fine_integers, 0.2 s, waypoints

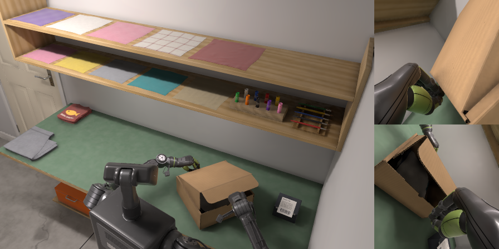R 457 -226 213, 39 -13 -91, 58 80 13, 0, tips 14 43 122, 22 51 126, 3 49 125, -12 51 122, -27 53 109. L 660 140 90, 41 -50 -76, -50 57 -65, 0, tips 12 -40 123, 22 -48 125, 4 -50 125, -12 -51 122, -28 -53 109. Base. Camera -474 -598 1384, 66 47 -58, 58 -81 0
45733,-22557,21346,8712,25721,11,0,1408,4336,12232,2246,5113,12577,336,4943,12515,-1226,5055,12185,-2739,5281,10937,66025,13971,9019,-9539,25807,-9647,0,1247,-4016,12297,2174,-4764,12472,358,-4969,12465,-1230,-5098,12182,-2767,-5290,10914,0,0,0

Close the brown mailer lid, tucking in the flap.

45675,-22840,21210,8258,26377,-1784,0,1498,4379,12219,2216,4969,12536,330,4968,12527,-1227,5051,12187,-2745,5242,10936,65994,13920,9022,-9536,25808,-9663,0,1438,-4419,12192,2200,-5140,12466,370,-4877,12422,-1230,-5175,12181,-2756,-5372,10913,0,0,1
